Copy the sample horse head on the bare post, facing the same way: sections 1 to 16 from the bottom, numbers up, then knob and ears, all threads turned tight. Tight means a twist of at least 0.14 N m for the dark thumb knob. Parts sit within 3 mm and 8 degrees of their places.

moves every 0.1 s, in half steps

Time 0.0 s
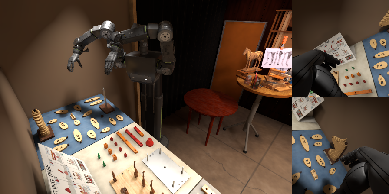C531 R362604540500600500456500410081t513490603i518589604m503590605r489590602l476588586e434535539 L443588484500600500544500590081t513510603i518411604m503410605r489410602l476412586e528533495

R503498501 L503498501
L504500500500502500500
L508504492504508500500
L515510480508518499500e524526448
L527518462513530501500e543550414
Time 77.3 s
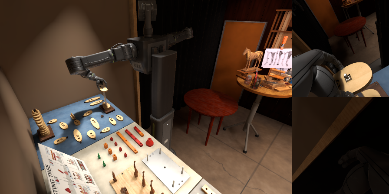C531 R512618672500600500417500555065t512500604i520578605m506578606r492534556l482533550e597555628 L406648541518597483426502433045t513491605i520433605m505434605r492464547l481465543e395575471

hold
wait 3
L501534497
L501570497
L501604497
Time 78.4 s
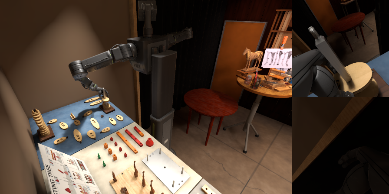C531 R512618672500600500417500555065t512500604i520578605m506578606r492534556l482533550e597555628 L406676541519597482426502433045t513491605i519433605m505434605r492464547l481465543e392585481

L503604497t501476496i499513498m500509498
L503568497t500492500i500504500m500503500
L501536497t500501500i500499500m500499500
L502512499t501501500i500499500m500499500
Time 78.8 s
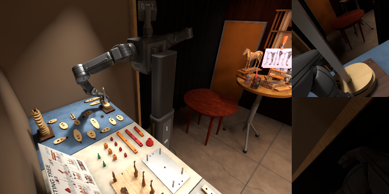C531 R512618672500600500417500555065t512500604i520578605m506578606r492534556l482533550e597555628 L406687541519597483426502433049t512493605i520431605m505432605r492464547l481465543e393593486

Lt501501500i500498500m500498500
Lt501502500i500498500m500498500
Lt501505500i500494500m500495500r500500501l500500501
Lt500507500i500493500m500492500r500502503
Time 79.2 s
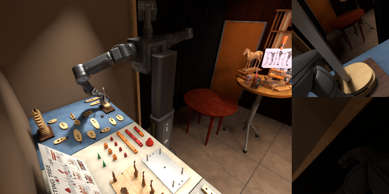C531 R512618672500600500417500555065t512500604i520578605m506578606r492534556l482533550e597555628 L406687541518597483426502433056t513496605i520427605m505429605r492465548l481465543e393593486

Lt500504500r500501505l501502504
Lr500501503l501503504
Lt500499500r500500502l501501504
Lr500500502l500500503
hold
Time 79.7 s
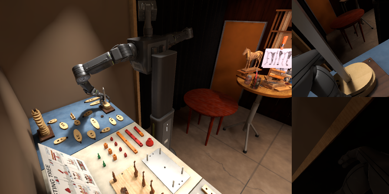C531 R512618672500600500417500555065t512500604i520578605m506578606r492534556l482533550e597555628 L406687541518597483426502433063t513499605i520423605m505423605r492466552l482467548e393593486

Lr500500502
Lr500500502l500500501
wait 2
R473498479500498500500 L492478508i500499500m500499500r500500501
R442498457500496500500 L484456518498500501500
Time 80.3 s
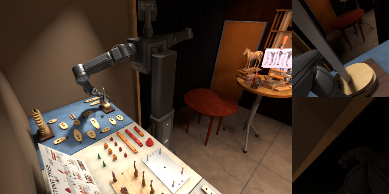C531 R510618671500600500416500555065t512500604i520578605m506578606r492534556l482533550e596555628 L405685542518597483426502433064t513499605i520423605m505423605r492466555l482467550e393593486

R403502431500492500500 L474436526499494503500
R380510414500490500500 L467424525497486503500
R374540411500488500500 L466398506498468501500
R380574414500490500500 L465372485498450501500e512422412
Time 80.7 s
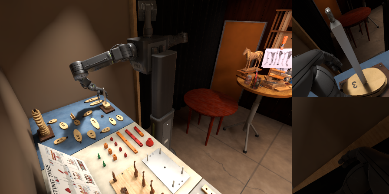C531 R492621658501600500413501550065t512500604i520578605m506578606r492534556l482533550e588566638 L400672545518597483433500426064t513499605i520423605m505422605r492466555l482467550e392587483

R398610424501492502500 L466350462500432500500e534410376
R415630434501494502500 L468340451500420500500
R444628452e433590520 L467338443502410499500
R468612470501496502500 L463342440502402499500
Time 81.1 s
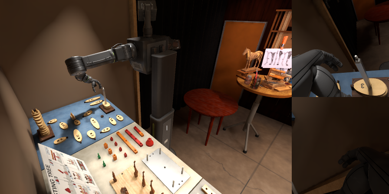C531 R478641649500600500412500547065t512500604i520578605m506578606r492534556l482533550e574584646 L394647538523597493471499404064t513499605i520423605m505422605r492466555l482467550e400572462

R487574486 L460358437501396497500
R498540494 L457378436501392497500
L457410436501390497500
L457438436502390499500e597462432
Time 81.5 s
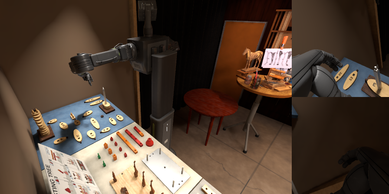C531 R477648648500600500411500547065t512500604i520578605m506578606r492534556l482533550e571588646 L387628528523597507531500405064t513499605i520423605m505422605r492466555l482467550e417564444

L458466438500394500500e581464450
L461482440500400500500e566472465
L463494444500404500500e551480476
L465496445501406502500e547496478
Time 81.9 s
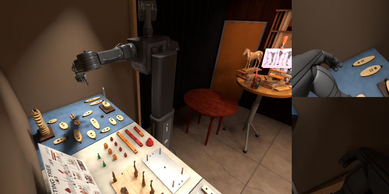C531 R477648648500600500411500547065t512500604i520578605m506578606r492534556l482533550e571589646 L380625519516597518577499436064t513499605i520423605m505422605r492466555l482467550e429559437

L465498443501404502500
L462498442501398502500
L459498439499394503500
L459498441499394503500
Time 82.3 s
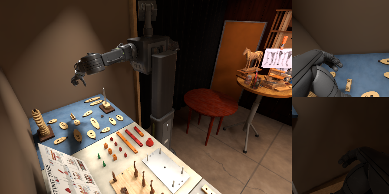C531 R477648648500600500411500547065t512500604i520578605m506578606r492534556l482533550e571589646 L374625510504597524599499487064t513499605i520422605m505422605r492466555l482467550e434561435

L464498448499408503500e486526504
R502500499 L471498458499426503500e483524505
L482498473498452501500
hold
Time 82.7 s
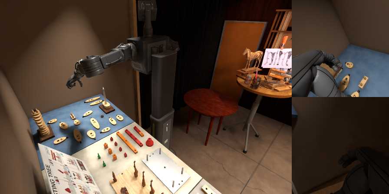C531 R477648648500600500411500547065t512500604i520578605m506578606r492534556l482533550e571588646 L369625504494597524596500526064t513499605i520422605m505422605r492466555l482467550e432565435

hold
hold
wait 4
R504500500
hold
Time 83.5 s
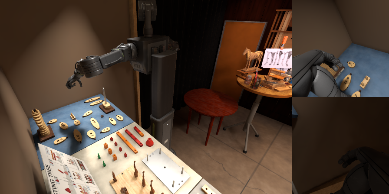C531 R477648648500600500411500547065t512500604i520578605m506578606r492534556l482533550e571588646 L369625503493597523596500528064t513499605i520422605m505422605r492466555l482467550e431565436

hold
hold
hold
B500499504
B499497515
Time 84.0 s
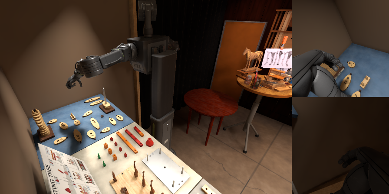C531 R477648648500600500411500546065t512500604i520578605m506578606r492534556l482533550e571588646 L369625503493597523596500529064t513499605i520422605m505422605r492466555l482467550e432565435

B499495532
B498493548
B498490561
B497488569
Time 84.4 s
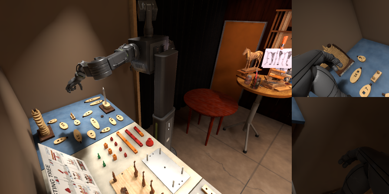C531 R465648644500600500406500535065t512500604i520578605m506578606r492534556l482533550e559588654 L376625487491597522592500540064t513499605i520422605m505422605r492466555l482467550e447565428

B498488572
B498489570
B498490564
B498491554
